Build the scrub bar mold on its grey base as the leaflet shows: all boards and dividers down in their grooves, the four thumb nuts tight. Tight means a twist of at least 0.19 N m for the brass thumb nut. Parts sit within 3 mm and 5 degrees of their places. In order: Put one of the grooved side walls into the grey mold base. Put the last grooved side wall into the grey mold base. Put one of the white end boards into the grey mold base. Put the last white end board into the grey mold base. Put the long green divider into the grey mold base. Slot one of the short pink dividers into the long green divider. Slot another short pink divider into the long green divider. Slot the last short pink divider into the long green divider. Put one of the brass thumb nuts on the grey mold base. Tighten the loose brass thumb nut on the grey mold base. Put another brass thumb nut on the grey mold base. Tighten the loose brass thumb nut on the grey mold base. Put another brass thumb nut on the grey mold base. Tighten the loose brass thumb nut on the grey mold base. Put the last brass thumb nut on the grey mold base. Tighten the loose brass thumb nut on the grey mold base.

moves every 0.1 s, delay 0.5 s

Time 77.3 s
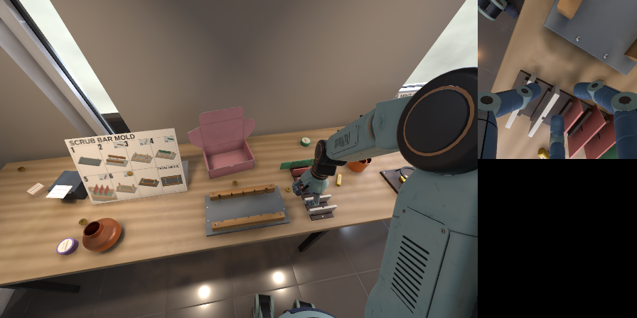C550 R570660337499600499485501599044t500470646i526515646m474515647e561528285 E508550

R502504500
hold
hold
R500507500500499500500
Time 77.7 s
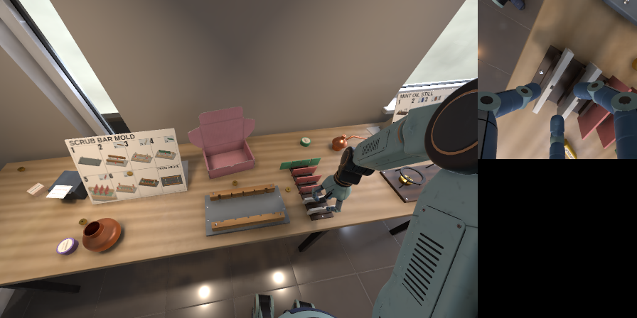C550 R588664333499600500485500599044t500470646i526515646m474515647e570530285 E508550

R501515500
R502519500500499500500
R501520500
R500519500
